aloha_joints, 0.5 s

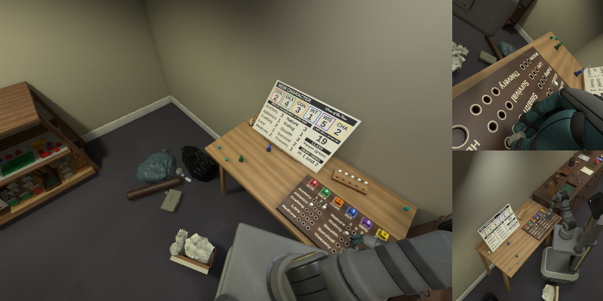R joints 55 35 -14 116 -139 -64 23, 238 -232 799, -1 1 -100, 50 87 1, 6, tips 12 31 105, 20 49 106, 6 50 106. Torso joints 518. Base. Camera 10 181 1483, 58 19 -80, 31 -95 0
[0.953, 0.607, -0.246, 2.022, -2.428, -1.117, 0.395, 0.08, 0.012, 0.031, 0.105, 0.020, 0.049, 0.106, 0.006, 0.050, 0.106, 0.518, 0.000, 0.000, 0.000]

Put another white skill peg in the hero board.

[0.957, 0.635, -0.241, 2.017, -2.416, -1.101, 0.379, 0.00, 0.013, 0.034, 0.104, 0.019, 0.047, 0.105, 0.006, 0.048, 0.105, 0.518, 0.000, 0.000, 0.000]
